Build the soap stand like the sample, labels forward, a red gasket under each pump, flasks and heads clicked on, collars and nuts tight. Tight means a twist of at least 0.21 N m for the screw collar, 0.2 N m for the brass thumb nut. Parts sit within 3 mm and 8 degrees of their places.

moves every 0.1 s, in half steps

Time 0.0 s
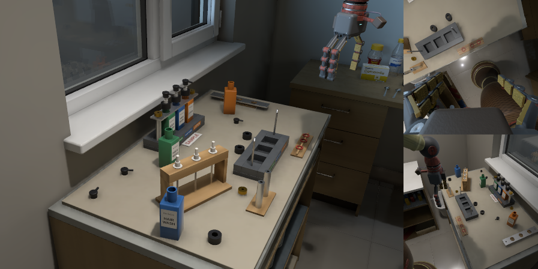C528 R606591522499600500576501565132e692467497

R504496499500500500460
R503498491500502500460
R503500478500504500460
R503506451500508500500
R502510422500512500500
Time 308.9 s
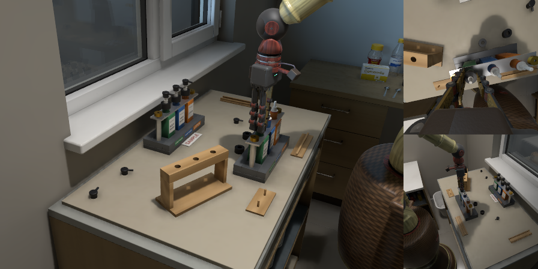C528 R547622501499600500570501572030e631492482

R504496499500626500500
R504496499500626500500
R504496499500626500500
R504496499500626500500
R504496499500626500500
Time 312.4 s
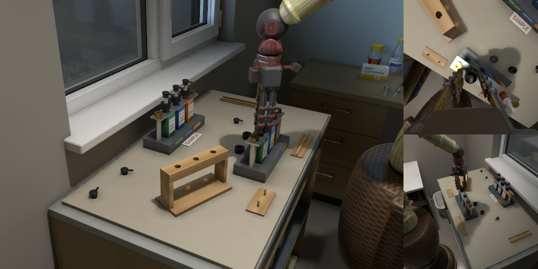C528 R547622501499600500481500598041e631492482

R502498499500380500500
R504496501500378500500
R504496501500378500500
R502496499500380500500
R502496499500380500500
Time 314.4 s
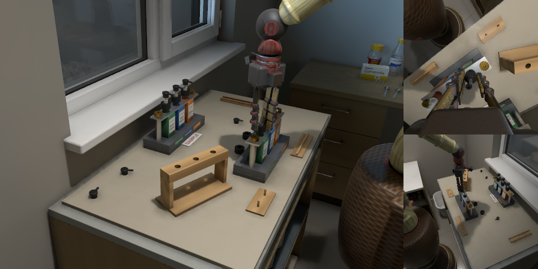C528 R547622500500600500409500458031e630492482

R503496501500624500500
R503496501500626500500
R503496501500626500500
R504496501500626500500
R504496501502626499500
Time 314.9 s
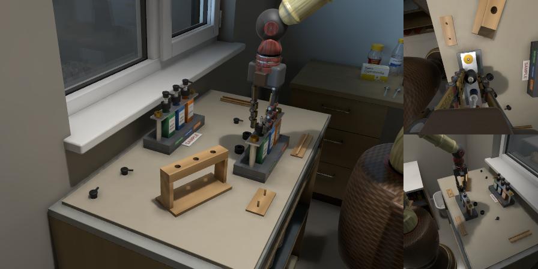C528 R547622500499600499422500563031e630492482

R504496501502626499500
R504496501500626500500
R504496501500626500500
R504496501502626499500
R504496501502626499500
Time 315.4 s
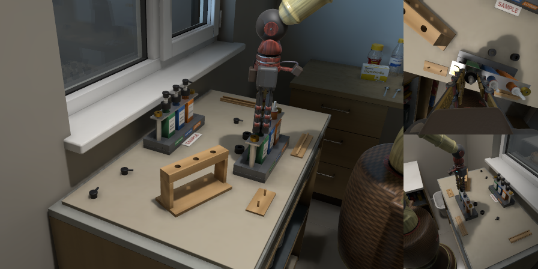C528 R547622501499600500522501597031e630492482

R506496500500626500500
R506496500502626499500
R506496500502626499500
R506496498502626499500
R504496499500628500500
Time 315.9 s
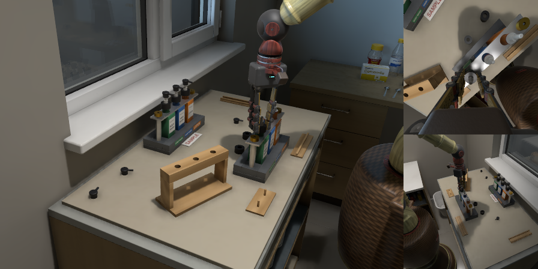C528 R547622501499600500597501523031e631492482

R504496499500624500500
R504496499499602498500
R504496499499576498500
R504496499500544500500
hold
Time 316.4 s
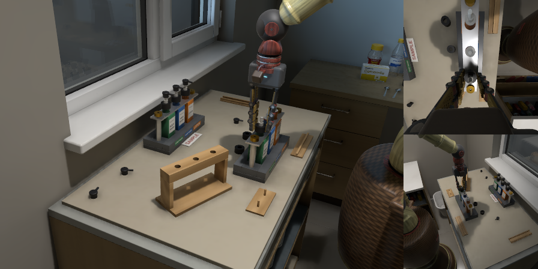C528 R547622500499600500591500458031e631492482

hold
hold
R504496501500502500510
R504496501500502500509
hold
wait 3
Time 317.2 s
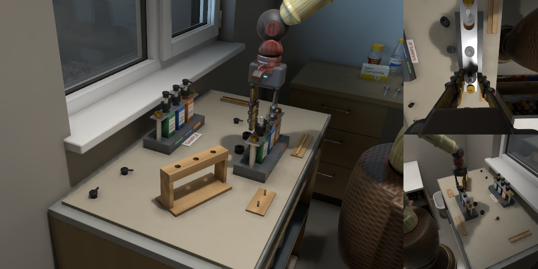C528 R547622501499600500590501456037e631492482

hold
hold
hold
Re484494501
hold
hold
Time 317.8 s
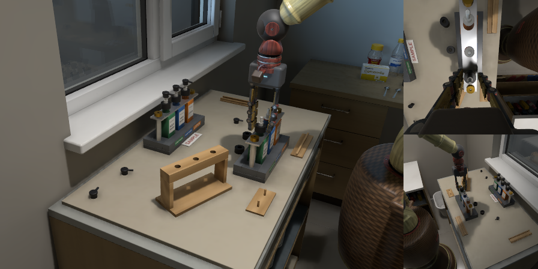C528 R547622501499600500590501456040e630492482

hold
R504482499
R502464499
R503432501
R502410506500496500512
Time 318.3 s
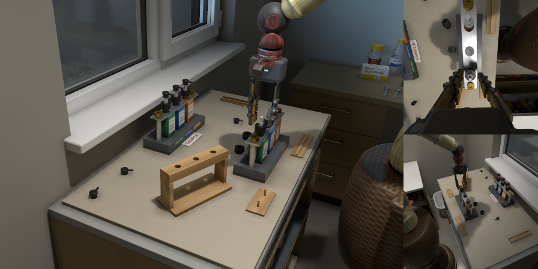C528 R547616500499600500590501456040e634490481

R503412522500478500500
R502438544499456498500
R500476570499432498500
R498504589500412500500
R499518599500402500500
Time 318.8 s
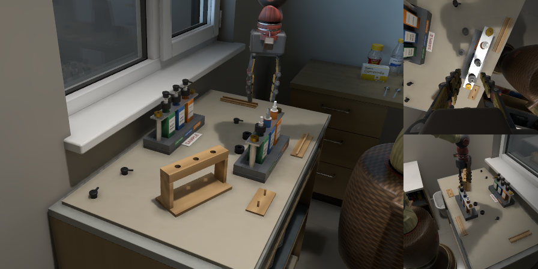C528 R547604514499600499600501500052e636489483

R500520603502398499500
R500520603503396501500
R501526601503396501500
R502546596503402501500
R501572588502410499500
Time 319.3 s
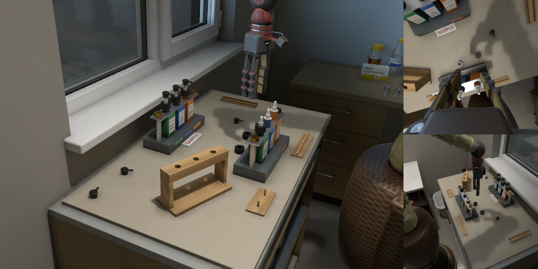C528 R546610537499600499569501573052e626493494

R501600567502430499500
R500616544503454501500
R502612520503476501500
R504596505503490501500
R504568499503496501500
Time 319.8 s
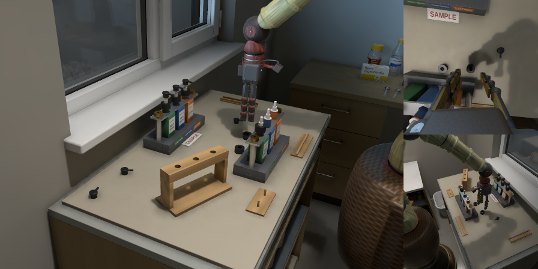C528 R546638550500600499529501596052e613503505

R504544499
R502522499501500502500
R504512499
hold
R502500499
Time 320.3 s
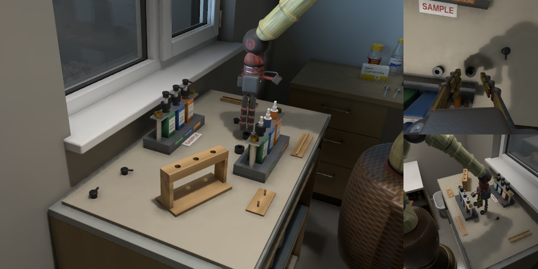C528 R546645550500600500529500596052e610505507

R502498499
hold
hold
R504510499
R504524499
